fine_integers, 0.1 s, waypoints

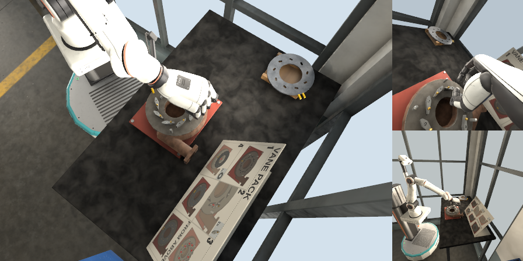R 607 196 81, 6 5 -100, 66 74 8, 9, tips 24 45 154, 25 89 157, 8 62 105, -14 57 94, -30 55 85. Base. Camera 917 5 881, -27 17 -95, 54 84 0
60717,19564,8132,11050,28978,1093,918,2444,4499,15435,2518,8901,15659,847,6192,10490,-1368,5693,9408,-3003,5544,8501,0,0,0

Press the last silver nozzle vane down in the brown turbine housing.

60556,19922,6597,9845,29457,1101,944,2461,4514,15430,2423,8885,15675,835,6208,10519,-1390,5709,9387,-2985,5534,8457,-16,-3,1
